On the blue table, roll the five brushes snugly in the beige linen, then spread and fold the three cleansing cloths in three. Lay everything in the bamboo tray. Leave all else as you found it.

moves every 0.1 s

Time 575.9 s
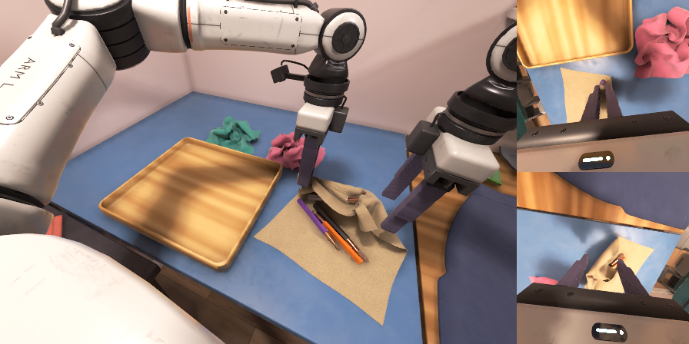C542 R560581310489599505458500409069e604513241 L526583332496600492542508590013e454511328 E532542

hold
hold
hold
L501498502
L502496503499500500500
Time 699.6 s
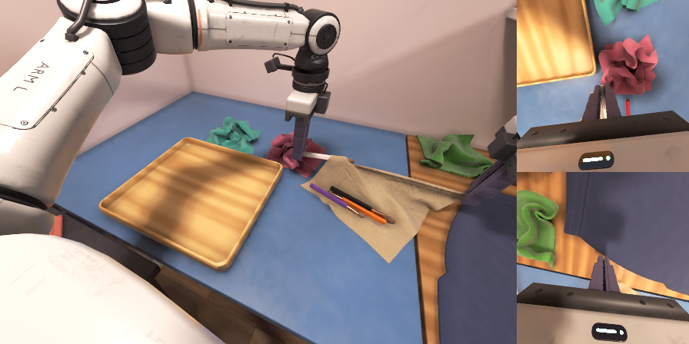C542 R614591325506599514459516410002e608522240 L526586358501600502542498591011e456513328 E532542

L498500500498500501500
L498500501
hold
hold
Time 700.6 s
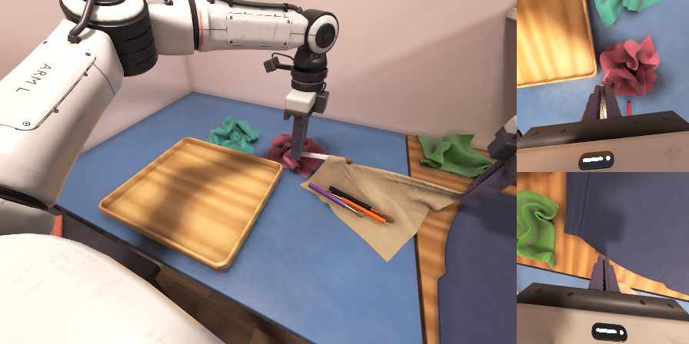C542 R614591325506599514459516410002e608522240 L525586358500600500542500591011e456514328 E532542

L497500501
L496501501501500499500
L495501501502500499500
L495501501
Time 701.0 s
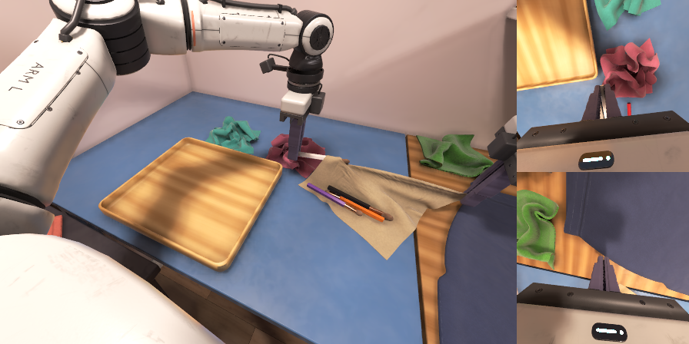C542 R614591325506599514459516410002e608522240 L523586358501600503542497591011e453513328 E532542

L495501500501500499500
L495501500501500499500
L495500501502500499500
L496501501
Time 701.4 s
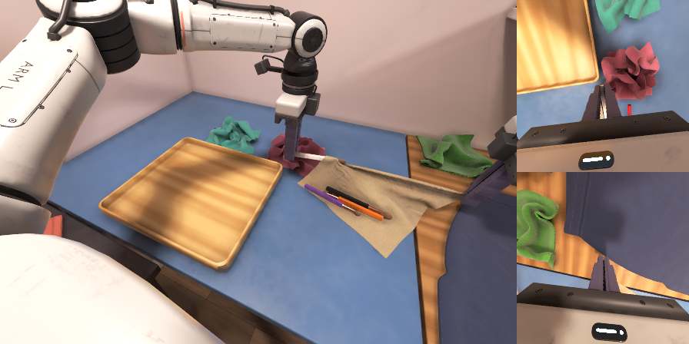C542 R614591325506599514459516410002e608522240 L521587359503600505542494591011e450513328 E532542

L496501501501500500500
L495501501501500499500
L495500501501500499500
L495500501e496496499
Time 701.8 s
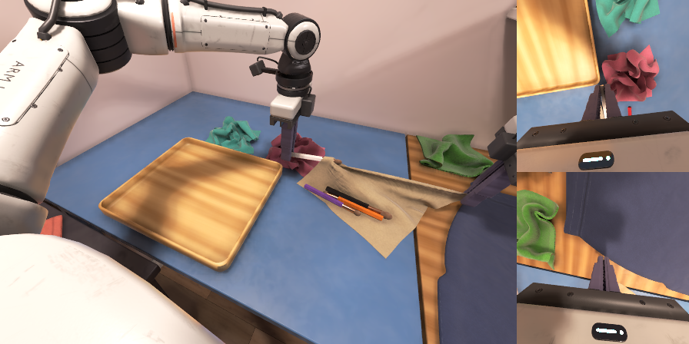C542 R614591325506599514459516410002e608522240 L519587359504600507542492590011e447513328 E532542

L495501501
L495501500499500501500
L495501501
L496501501498500501500
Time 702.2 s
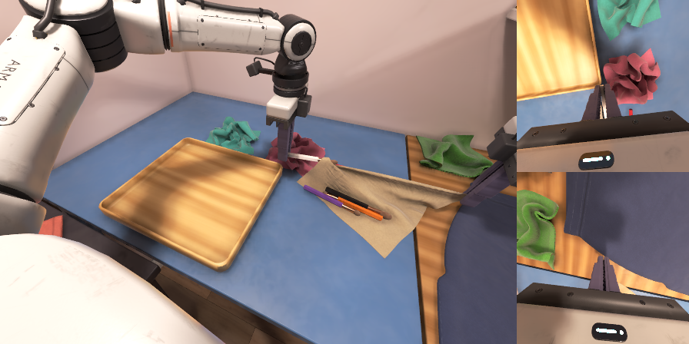C542 R614591325506599514459516410002e608522240 L517588359503600506542493591011e446512328 E532542

L495500500
L495500500498500501500
L495500501
L496501501498500501500
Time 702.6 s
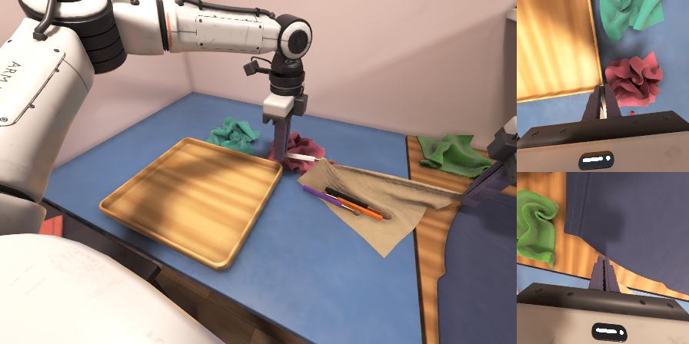C542 R614591325506599514459516410002e608522240 L515588360501600503542496591011e445513329 E532542

L495501501
L496500501498500501500
L496500501
L497500500
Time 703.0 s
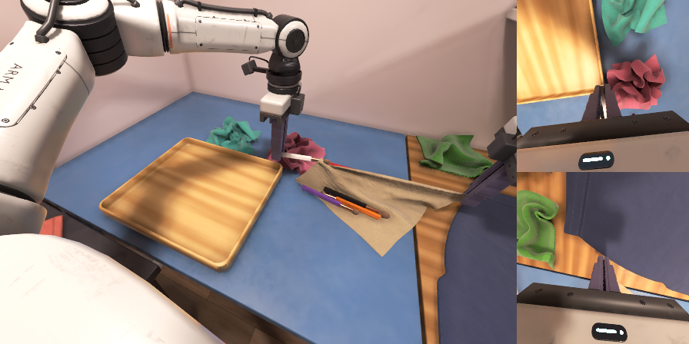C542 R614591325506599514458516410002e608522240 L513588360500600501542500591011e445514329 E532542

L498500500
L499500501499500500500
hold
hold
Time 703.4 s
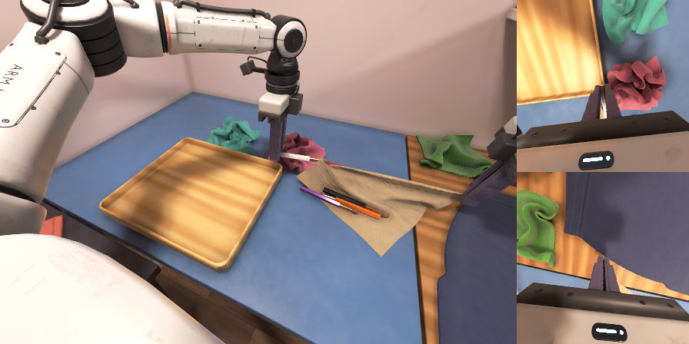C542 R614591325506599514459516410002e608522240 L513588360500600500542500591011e445514329 E532542

hold
hold
hold
hold
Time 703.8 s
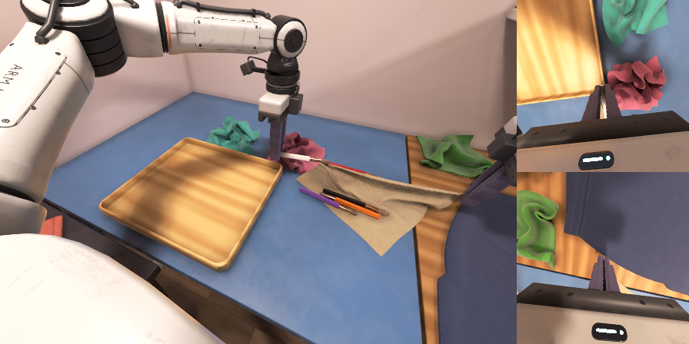C542 R614591325506599514459516410002e608522240 L513588360500600500542500591011e445514329 E532542

hold
hold
hold
hold
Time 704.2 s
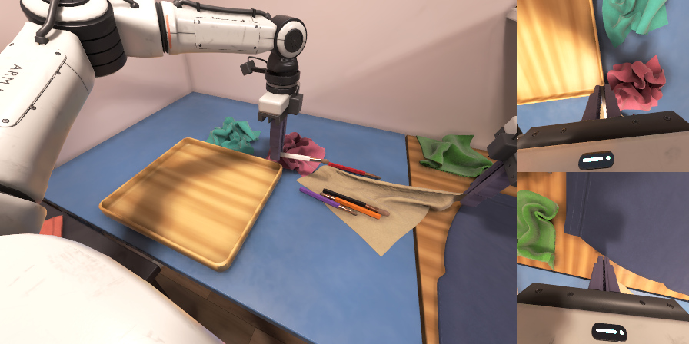C542 R614591325506599514459516410002e608522240 L513588360500600500542500591011e445514329 E532542

hold
hold
hold
R499501501 L493498501501500501500
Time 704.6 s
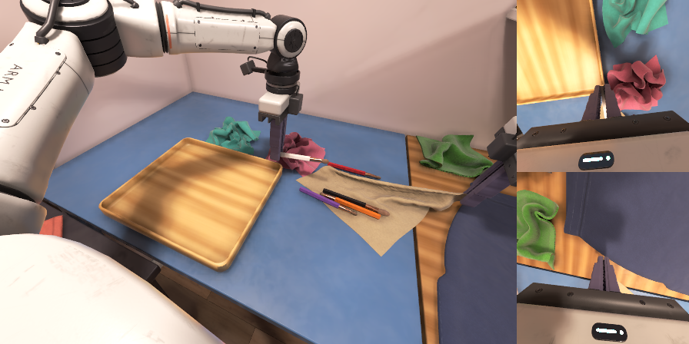C542 R614591325506599514459516410002e608522240 L512588360500600500542500591011e445514329 E532542

R497501502 L484497502501500502500
R494502504 L474495504501500502500
R492503505 L466495505501500503500e477495496
R492504505 L460497505502500504500
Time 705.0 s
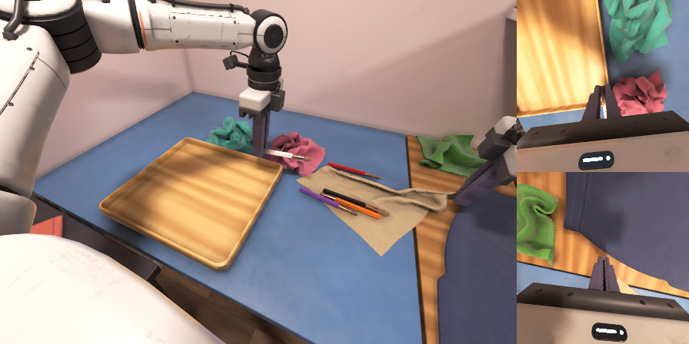C542 R611593327506599514459516410002e607522242 L500586362496600502542500591011e437513328 E532542

R492504504 L458500504502500505500
R492505505 L457504503501500505500
R492506505 L457507502501500504500
R492506505 L458509502501500504500e470505491
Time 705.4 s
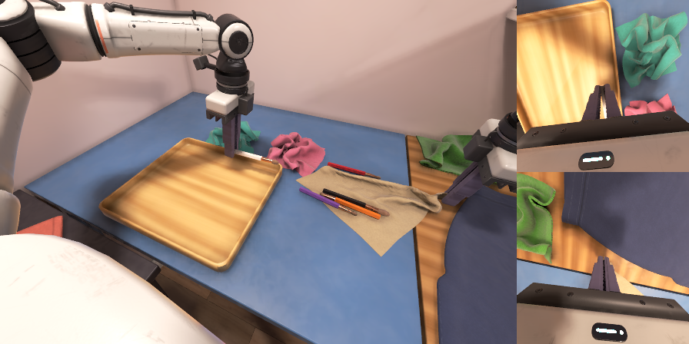C542 R607595329506599514458516410002e606524244 L480588363490599505542500591011e423515325 E532542

R493506504 L461510501501500503500
R494507504 L469512501501500503500
R494507503 L476514501e483516497
R495506503 L485514502
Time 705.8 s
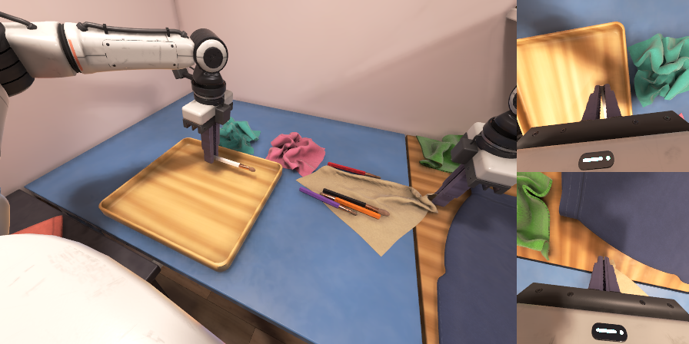C542 R605598330507599514458516410002e604525246 L468594364487599506542500591011e413519322 E532542

R496505502 L492513501500500501500
R498504502 L497510501
R499503501 L499507501
L499504501
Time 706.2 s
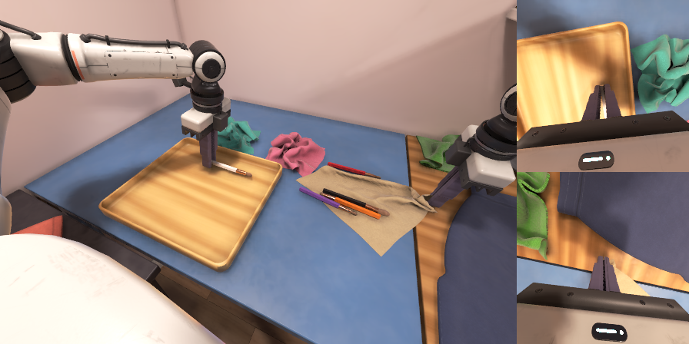C542 R604599331506599514459516410002e604526246 L466598364486599506542501591011e412522322 E532542

hold
R500500500
hold
R500500500500500500528 L500500499500500500519
hold
L500500500
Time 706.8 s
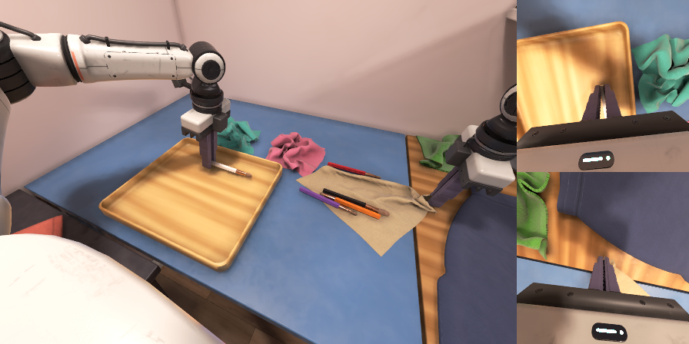C542 R604599331506599514458516410002e604526246 L466598364486599506542500591011e411522322 E532542

hold
hold
hold
hold
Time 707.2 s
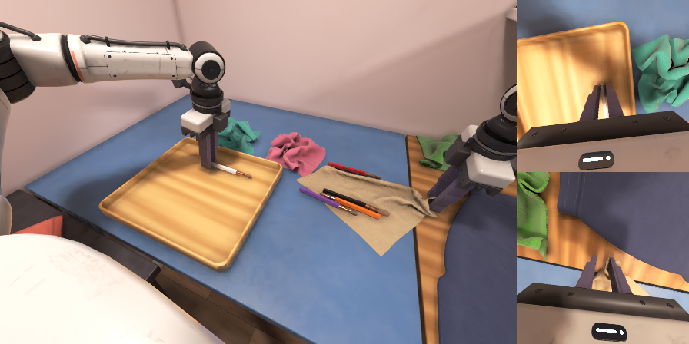C542 R604599331506599514458516410030e604526246 L466598364486599506542500591028e411522322 E532542

hold
hold
hold
R501494499 L501493500500500499500
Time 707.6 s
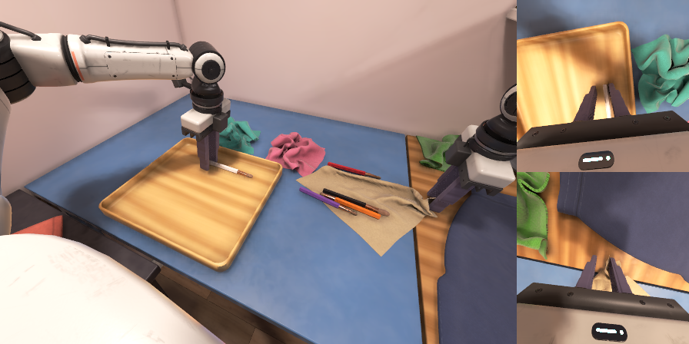C542 R604599331506599514458516410030e604526246 L466598364486599506542500591030e411522322 E532542

R502487497e500490498 L503486499500500498504
R502480493499502500500 L507481497499500497500
R501478489499503500500 L514480495498501496500
R498481484499505501500 L524483491498502496500
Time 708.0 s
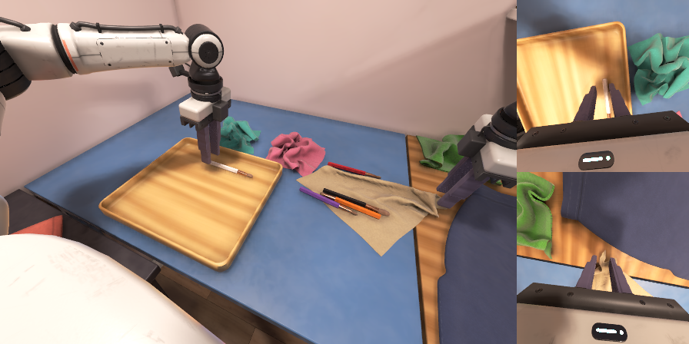C542 R604592328507599514456515411030e605521244 L470590363490599505543500590035e411520322 E532542

R495485478498507502500 L533487487498503497497e517489505
R492488475497508502500 L538492485498503497500e523488507
R490490474497509502500 L541494485498502497496
R489492474497509502500 L541495484498503497500
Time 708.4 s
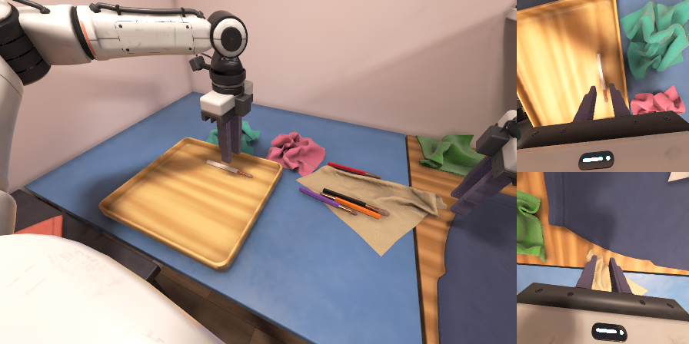C542 R601586318506599510446511417030e609516237 L486586357495600502546500589030e421516325 E532542

R489492474497509502500e506489486 L541496484498503496500
R487493474497509502500e505489486 L541498484499503497500
R486494474497509502500e505491486 L541501483499503498500
R485496474497510502500 L541503483499503498500
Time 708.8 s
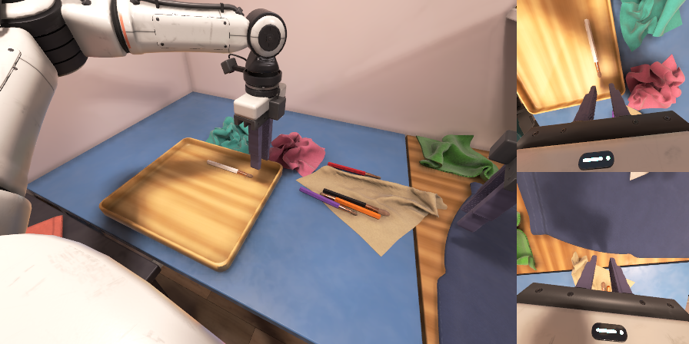C542 R595583306504600505434507425030e612512230 L504585349499600500550501586030e433513327 E532542

R484497474497510502500 L540505483500503499500e532497503
R482498474497510503500 L539508483500503499500e534498502
R483499475498510503500 L538509484500503499500e533500501
R484499477498510502500 L534510486e530502500
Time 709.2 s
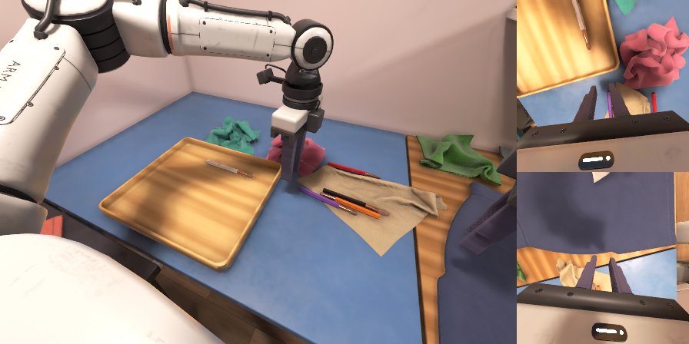C542 R588582295502600502423503436030e614509223 L521588342499600500554501584030e449513328 E532542

R485499480498509502500 L529511488500502499500e526504500
R488499485499507501500 L520514491e518505500
R490500490499505501500 L512517495
R493500494499503501500 L505517498
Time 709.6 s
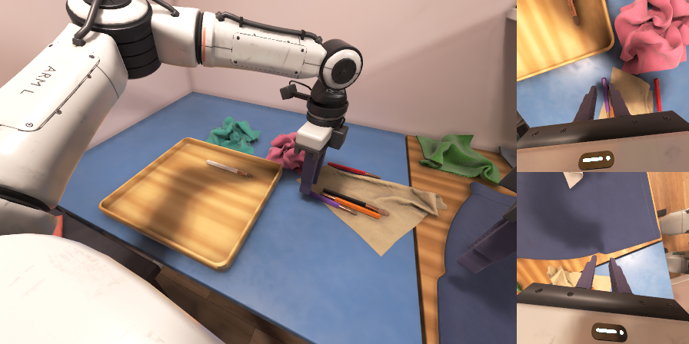C542 R583581288500600500416501446030e615508220 L531595338500600500556500583030e458515329 E532542

R496500496 L502515499
R497500497 L501511499
L500508500
hold
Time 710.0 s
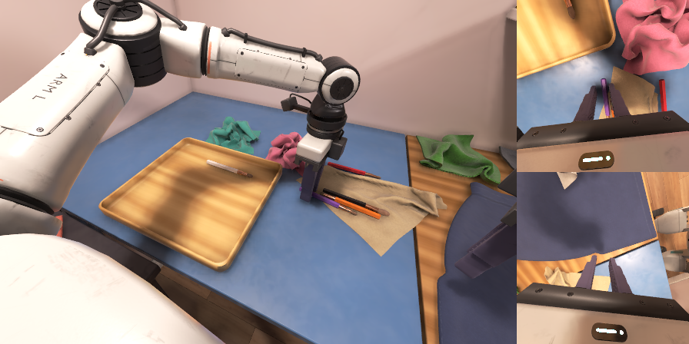C542 R581581286500600500416500446030e615507219 L532600338500600500556500583030e459518329 E532542

hold
hold
L500500500500500500494
hold
hold
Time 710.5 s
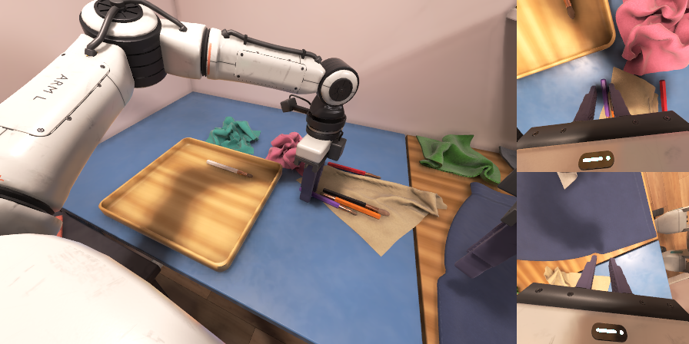C542 R581581286500600500416500446030e615508219 L532600338500600500556500583029e458518329 E532542

hold
L500500500500500500494
hold
L500500500500500500494
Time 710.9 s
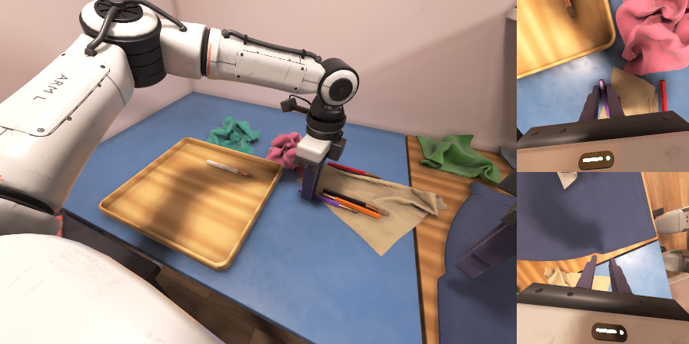C542 R581581286500600500416500446030e615508219 L532600338500600500556500583013e458518329 E532542

hold
L500500500500500500496
hold
L500500500500500500496
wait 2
L499493500
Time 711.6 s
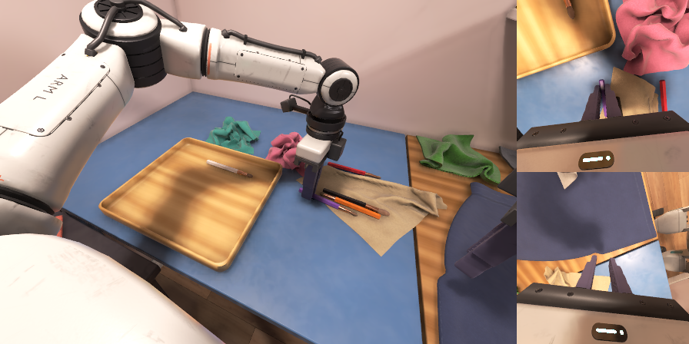C542 R581581286500600500416500446030e615508219 L532600338500600500556500583012e458518329 E532542

L497485501
L492479503
L485477505500499500500
L476479507500498500500e477488498
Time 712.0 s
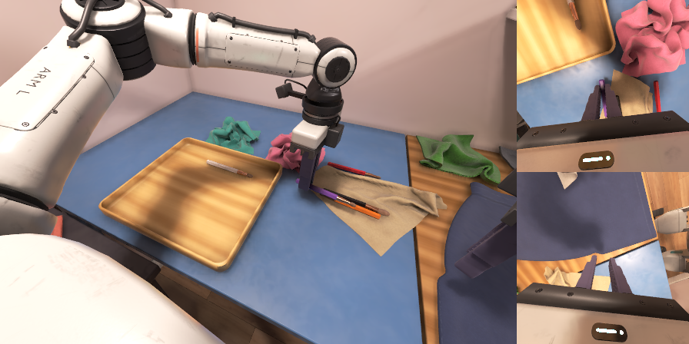C542 R581581286500600500416500446030e615508219 L528592339500600500555500583012e454515329 E532542

L468483509500497501500
L462489511500496501500
L459493512500496501500
L458497512500497500500e462502496
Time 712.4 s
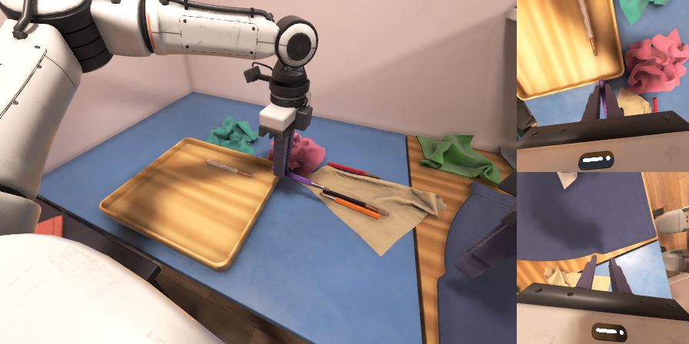C542 R581582286500600500416500446030e615508219 L512586344500600500551500586012e438513328 E532542

L458499511500498500500e463503494
L458501512499497501500e465505493
L458502513499497501500
L457502513500498501500
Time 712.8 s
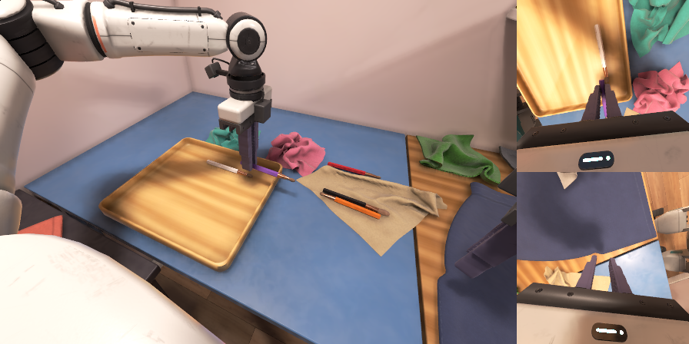C542 R581581286500600500416500446030e615508219 L493586349500600500547500588012e422515325 E532542

L457502512500498501500
L459504512500497500500
L462506511
L468511510500498501500e479509490
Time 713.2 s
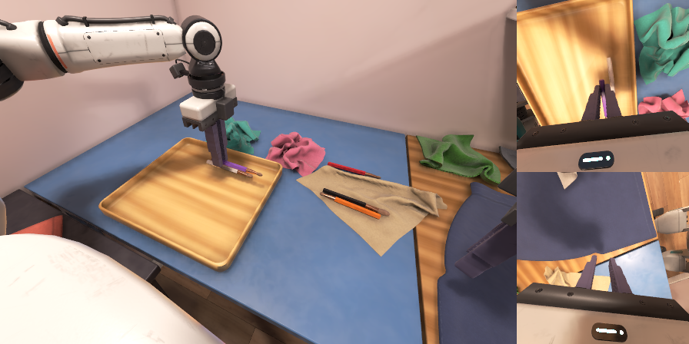C542 R581581286500600500416500446030e615508219 L475588354501600500544500590012e408521320 E532542

L475516509
R500500500 L484518506
L492518503
L497513501
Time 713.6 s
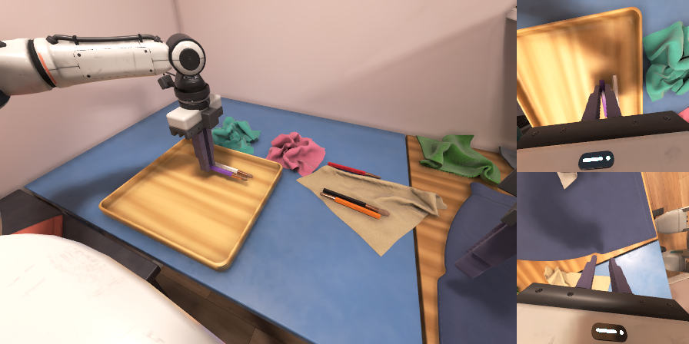C542 R581581286500600500416500446030e615508219 L467596357500600500543500590012e403525318 E532542

L499509500
hold
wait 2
L500500500500500500510
L500500500500500500508
